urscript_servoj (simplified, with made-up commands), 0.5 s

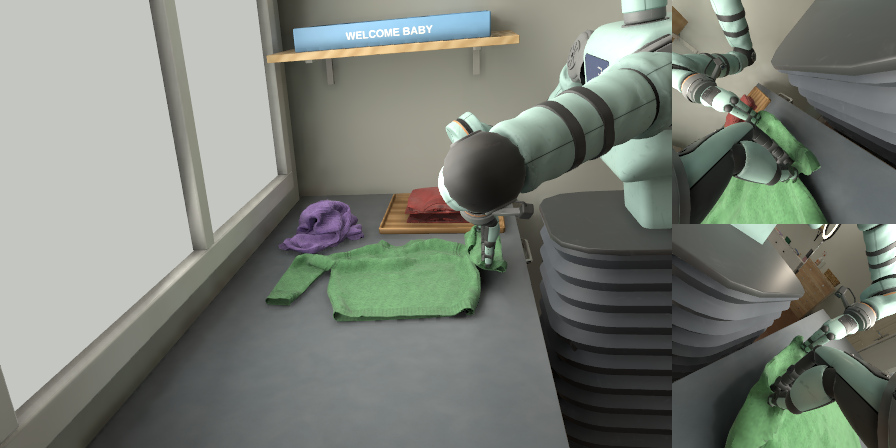R joints 22 42 -31 131 102 -100 -7, 289 -107 859, 0 0 -100, -16 99 0, 0, tips 12 30 105, 19 39 105, 6 40 106. L joints 70 55 -89 131 75 -45 11, 283 46 851, 0 0 -100, 9 100 0, 0, tips 12 -34 105, 14 -46 106, 4 -44 106. Torso joints 251. Base. Camera 323 1092 1290, 21 -92 -32, -98 -19 -9
right: servoj([0.3825, 0.7327, -0.5428, 2.2865, 1.7765, -1.7378, -0.1244])
right: rq_move(255)
right: set_thumb([0.012, 0.030, 0.105])
right: set_index([0.019, 0.039, 0.105])
right: set_middle([0.006, 0.040, 0.106])
left: servoj([1.2228, 0.9556, -1.5502, 2.2895, 1.3067, -0.7810, 0.1970])
left: rq_move(255)
left: set_thumb([0.012, -0.034, 0.105])
left: set_index([0.014, -0.046, 0.106])
left: set_middle([0.004, -0.044, 0.106])
set_torso([0.251])
set_base([0.000, 0.000, 0.0000])

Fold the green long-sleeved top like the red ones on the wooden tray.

right: servoj([0.5131, 0.7200, -0.5195, 2.1739, 1.8333, -1.7396, -0.0875])
right: set_thumb([0.015, 0.054, 0.095])
right: set_index([0.015, 0.025, 0.098])
right: set_middle([0.004, 0.032, 0.101])
left: servoj([1.3108, 0.9900, -1.5283, 2.2102, 1.4675, -0.7532, 0.1218])
left: set_thumb([0.015, -0.058, 0.095])
left: set_index([0.016, -0.031, 0.099])
left: set_middle([0.004, -0.035, 0.102])
set_torso([0.250])
